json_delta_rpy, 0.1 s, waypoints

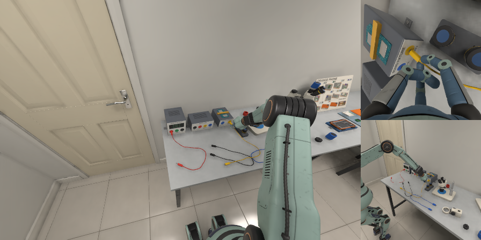R 591 -347 813, 58 0 -82, -82 1 -58, 14, tips 0 28 101, 9 3 147, -8 3 147. Base. Camera 53 192 1498, 70 -16 -70, -22 -98 0

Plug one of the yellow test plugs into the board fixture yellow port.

{"arm": {"position": {"x": 8.2, "y": 0.2, "z": 2.0}, "rotation": {"roll": -0.5, "pitch": 0.1, "yaw": -0.8}, "grip": 0.01, "thumb": {"thumb_x": 0.0, "thumb_y": -0.1, "thumb_z": -0.9}, "index": {"index_x": -8.1, "index_y": -1.4, "index_z": -4.0}, "middle": {"middle_x": 7.6, "middle_y": -1.0, "middle_z": -3.9}}, "base": {"forward": -0.2, "left": -0.4, "turn_left": 0.0}}
